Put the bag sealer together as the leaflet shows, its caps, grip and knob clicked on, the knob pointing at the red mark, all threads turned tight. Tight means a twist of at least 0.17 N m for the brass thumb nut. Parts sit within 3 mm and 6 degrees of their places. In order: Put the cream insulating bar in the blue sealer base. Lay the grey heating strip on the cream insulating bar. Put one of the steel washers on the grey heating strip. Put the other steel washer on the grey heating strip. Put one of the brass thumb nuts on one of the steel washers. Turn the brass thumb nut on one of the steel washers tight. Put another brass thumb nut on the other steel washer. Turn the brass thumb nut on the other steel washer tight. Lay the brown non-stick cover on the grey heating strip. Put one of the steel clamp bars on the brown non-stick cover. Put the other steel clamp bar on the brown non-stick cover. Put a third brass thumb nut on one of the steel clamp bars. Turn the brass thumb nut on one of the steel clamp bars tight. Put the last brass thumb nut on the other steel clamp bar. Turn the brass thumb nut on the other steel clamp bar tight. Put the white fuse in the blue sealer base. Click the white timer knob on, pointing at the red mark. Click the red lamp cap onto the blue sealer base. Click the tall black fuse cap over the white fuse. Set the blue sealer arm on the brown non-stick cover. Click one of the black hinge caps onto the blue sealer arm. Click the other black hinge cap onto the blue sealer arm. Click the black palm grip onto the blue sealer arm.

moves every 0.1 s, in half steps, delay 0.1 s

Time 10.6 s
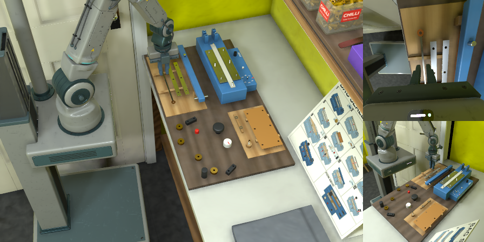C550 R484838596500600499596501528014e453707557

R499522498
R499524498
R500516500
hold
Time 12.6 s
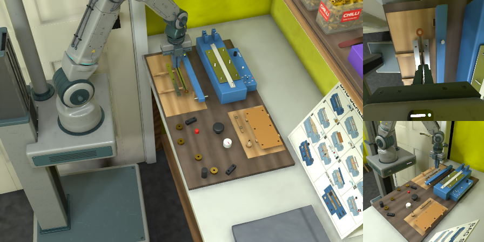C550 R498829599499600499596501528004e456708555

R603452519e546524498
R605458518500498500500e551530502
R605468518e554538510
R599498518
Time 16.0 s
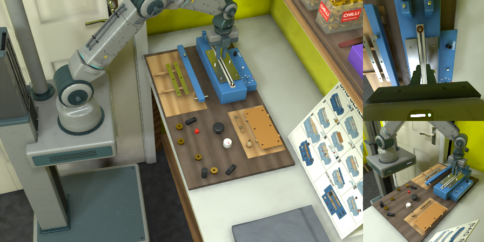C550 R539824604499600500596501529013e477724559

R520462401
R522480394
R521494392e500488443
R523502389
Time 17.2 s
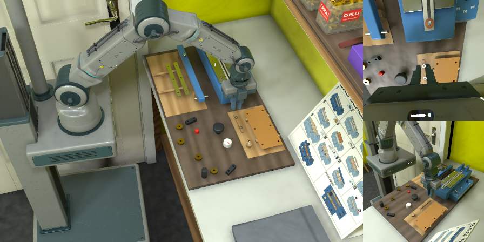C550 R552835546499600500596501528013e482723532

R501518489
hold
hold
hold
R500500500500500500509
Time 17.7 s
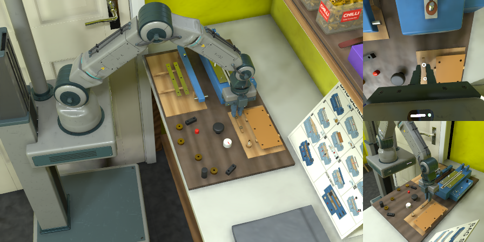C550 R552839544499600500596501528013e484726530

hold
hold
hold
R501506502
R503518501
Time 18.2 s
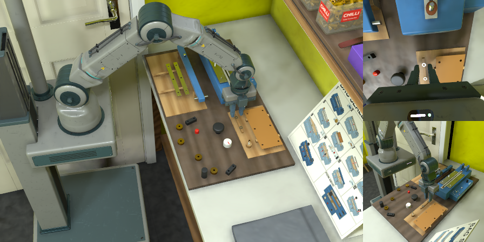C550 R552839544499600500596501528022e484726530

R503524501
R500520500
R500512500
hold
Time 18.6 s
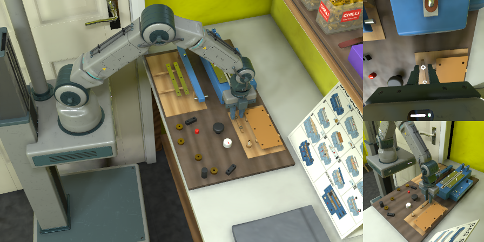C550 R552843544499600500596501528022e486728531

hold
hold
R498498501500500500478
hold
R500500500
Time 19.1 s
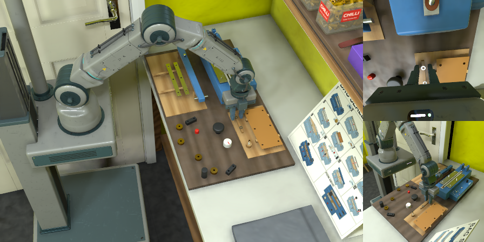C550 R552843544499600500596501528022e486728531

hold
hold
hold
R499480504500498500500
R498460513500496500500e484480495
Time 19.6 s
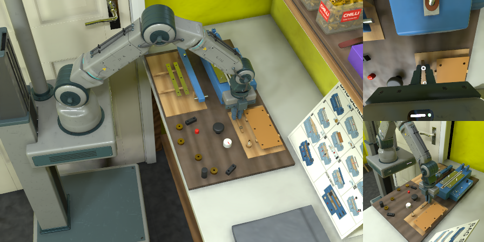C550 R552843544499600500596501528011e486728531

R495438535500488500500
R492430559500480500500
R491426576500476500500
R489434582500474500500
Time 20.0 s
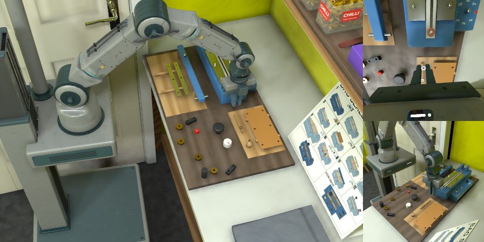C550 R551830553499600500593501538011e482723532

R491456583501474502500
R492482585501472502500
R493506561500480500500
R496516533500490500500
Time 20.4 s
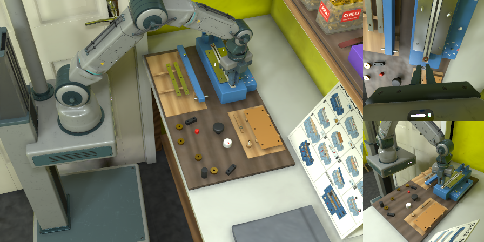C550 R549823570499600500584501555011e479720538

R499514509
hold
hold
hold
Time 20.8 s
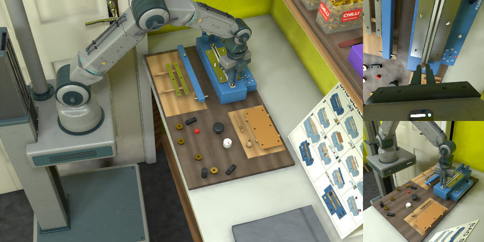C550 R549825573499600500582501557011e480722540

R500504500
R500506500499502498500
R500506500499512498500
R500504500500522500500
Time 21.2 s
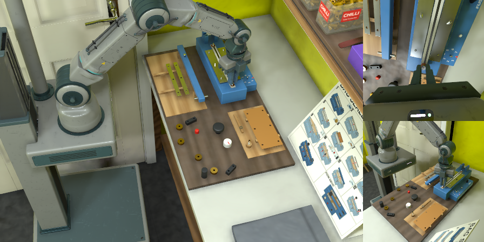C550 R549826573499600500583501556011e480722541

R500504500500528500500
R500504500500528500500
R500502500500528500500
R500504500500526500500
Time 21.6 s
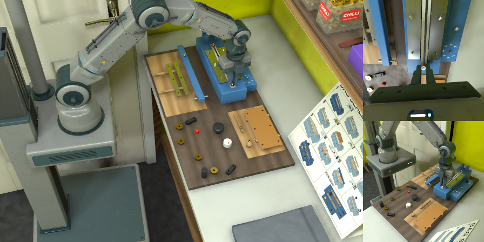C550 R549827573499600500592501538011e480722542

R500506500500518500500
R500508500
R500508500
R500506500
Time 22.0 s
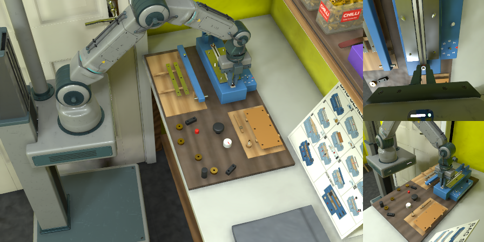C550 R549828573499600500596501528011e480722544

hold
hold
R500500500500500500510
R500500500500500500508
hold
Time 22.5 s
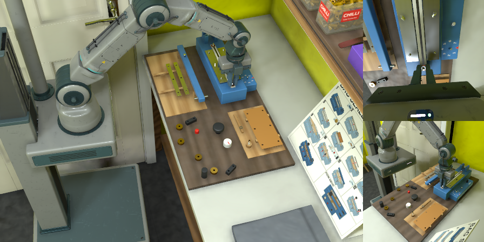C550 R549829573499600500596501528013e480723544

hold
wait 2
R499482498
R501468491
R506468460
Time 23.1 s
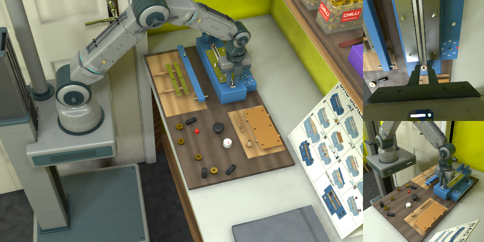C550 R549828573499600500596501528019e480722544

R512484427e496490457
R515506405
R516526400
R515542405
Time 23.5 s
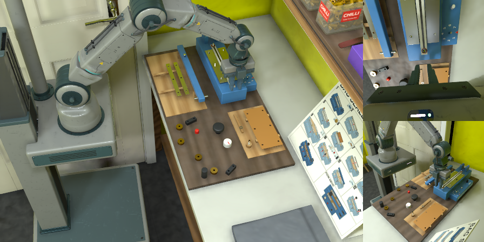C550 R551824560499600500596501528019e479720537

R516548406
R513550412
R512548420
R509540444
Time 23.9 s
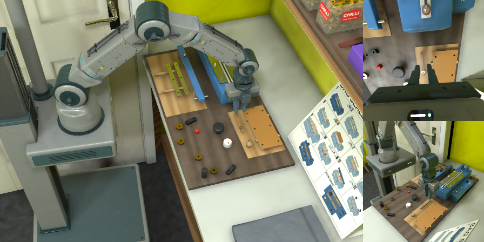C550 R554833540499600500596501528019e483724528

R505530469
R502516487
hold
hold
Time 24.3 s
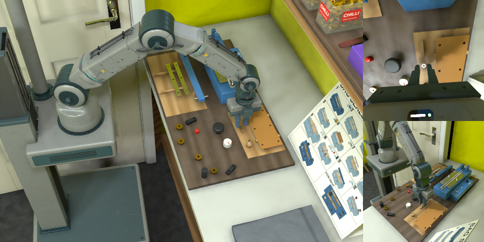C550 R556840532499600500596501528019e486728524

hold
R500498500500500500503
hold
R500502500
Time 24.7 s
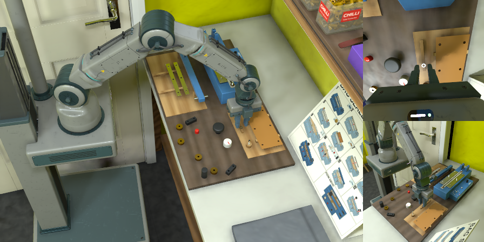C550 R556840532499600500596501528022e486728524

R499510503
R499518503
R501518502
R500514500
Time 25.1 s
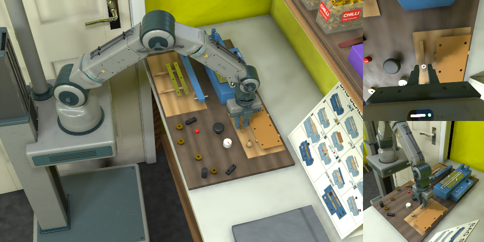C550 R556842532499600500596501528022e487728525

hold
hold
hold
R500500500502500499478
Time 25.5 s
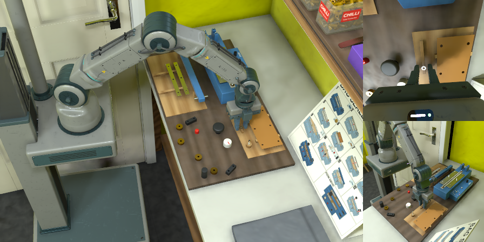C550 R556843532499600500596501528022e488729525

hold
hold
hold
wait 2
R499480509
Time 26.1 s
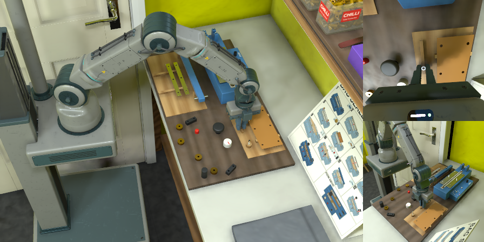C550 R556843532499600501596500528011e488729524

R495460523500498500500
R488446552500494500500e473470519
R479444578498492501500e470468531
R477442592498492501500
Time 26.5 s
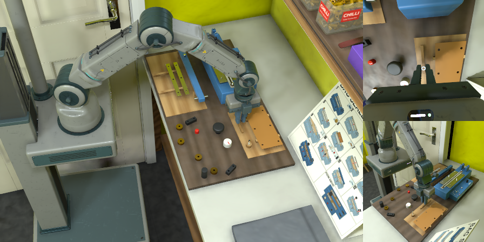C550 R554837538499600501595500530011e484726526

R477442596500492500500
R479446595502490499500
R477450598501490502500
R476458600501490502500
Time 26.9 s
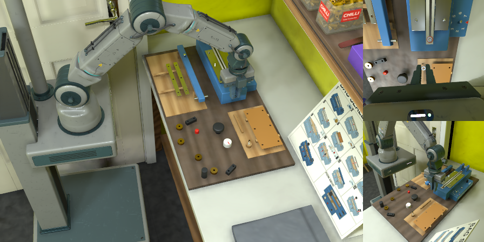C550 R550825557500600500593500536011e478719535

R475468605500490500500
R476478607500490500500
R474486607500490500500
R475492609500490500500e500508540
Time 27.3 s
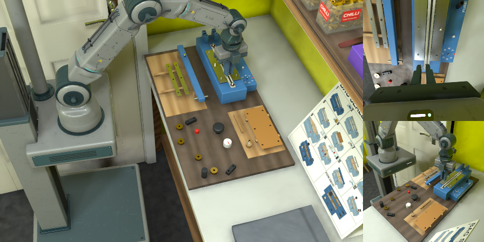C550 R544818578499600500590501543011e475717544

R475492609502490499500
R474494607503490501500
R475496609501490502500
R475500609500490500500
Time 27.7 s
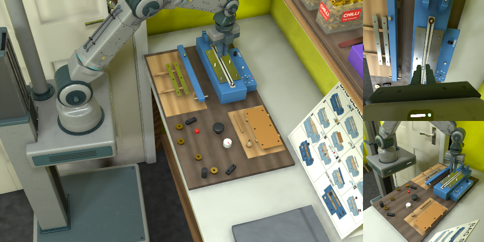C550 R539816601499600501587501549011e475720553

R474504607502490499500
R477520590502490499500
R483538571500492500500
R492546540
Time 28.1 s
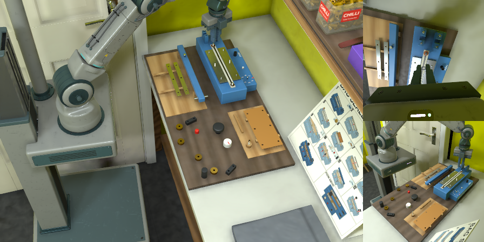C550 R533817623499600501583501555011e475725565

R498538513
R501520497
R501506497
hold
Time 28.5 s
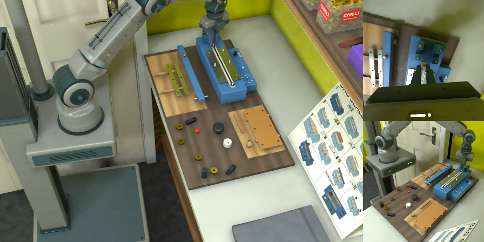C550 R532825628499600500582501557011e477730569

hold
R499504498499500498500
R499508498499502498500
R498506501499512498500
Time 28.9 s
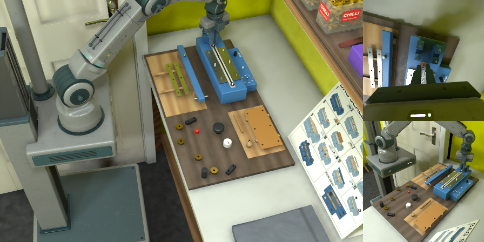C550 R532826627499600500582501557011e477730569

R500504500500522500500
R500502500500528500500
R500504500500528500500
R500504500500528500500
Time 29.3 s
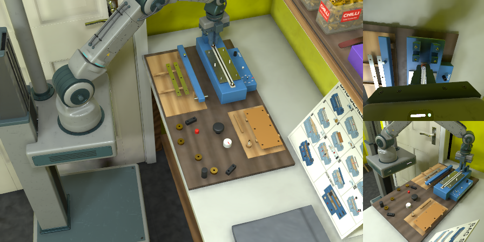C550 R532827627500600500590500543011e477730570

R500504500500526500500e501504502
R500506500500518500500
R500508500
R500508500
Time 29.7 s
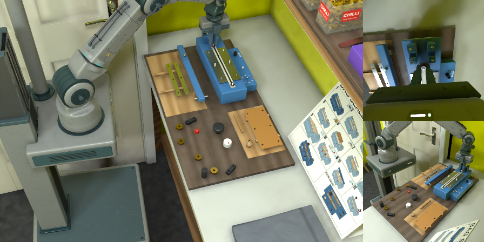C550 R532828628499600500596501528011e476730571

R500506500
hold
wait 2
R500500500500500500510
R500500500500500500508
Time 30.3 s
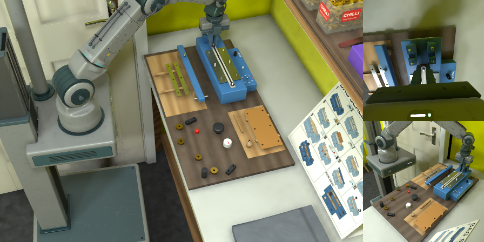C550 R532829628500600500596501529011e477731571

hold
hold
hold
hold
R499480498
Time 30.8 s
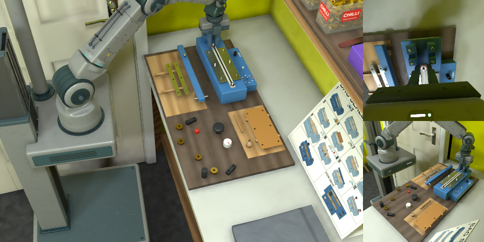C550 R532829628500600500596501529019e477731571

R499460496500498500500
R493440479500490500500
R486438456500478500500
R476462426500462500500
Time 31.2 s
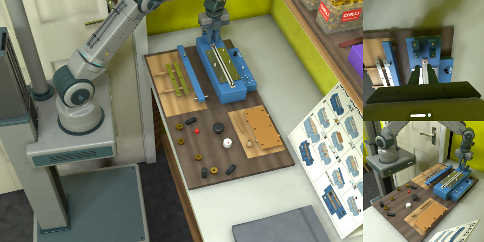C550 R531820625500600500594500533019e474727569

R467494406500450500500
R463514394498444501500
R461516393498442501500
R461516393500442500500e478464427
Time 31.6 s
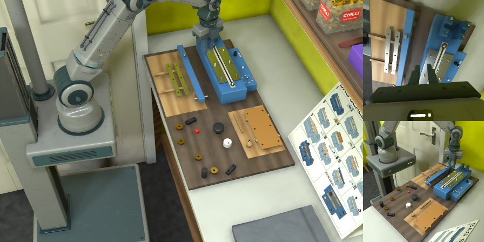C550 R525819605500600500576500564019e469716556

R463518394501444502500
R465520394499444503500
R464522396498444501500
R461524395498444501500
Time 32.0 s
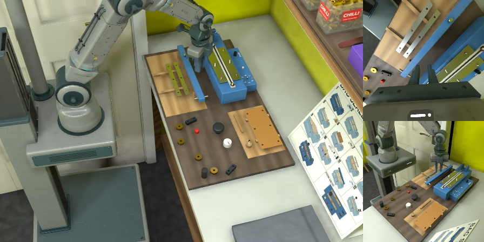C550 R517823583500600500544500590019e464709542

R463526394500444500500
R464530396500444500500
R464532396498444501500
R464532396498444501500
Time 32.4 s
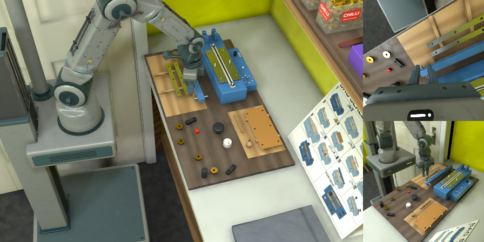C550 R510828561500600500505500600019e458705531

R465532398499446503500
R466532402499448503500
R469532411500452500500e497504446
R476528434500464500500e501506458
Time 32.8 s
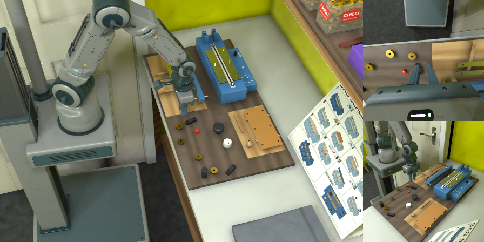C550 R503835540500600500467500594019e456705521

R485522461500478500500e505508475
R494512483e506506492
R498504494e501502497
hold
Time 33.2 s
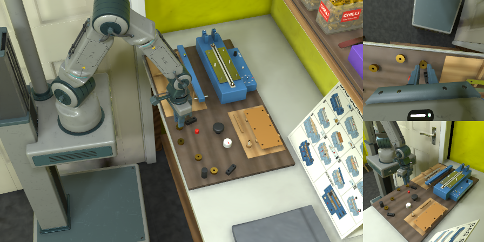C550 R500839533500600501454499589019e456706514

hold
R500500500498500501517
R500500500
R500500500500500500500
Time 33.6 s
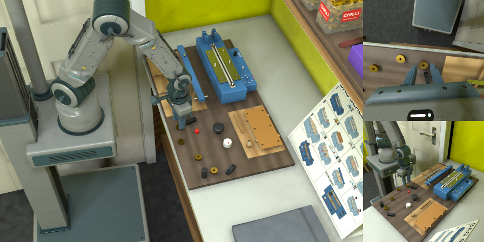C550 R500839533500600500454500589036e456706514

hold
R500500500
R501508502
R502518499
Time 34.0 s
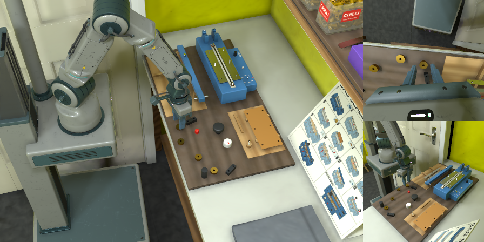C550 R500839533500600500454500589036e456706514

R502522499
R500522500
R498516501
R500512500
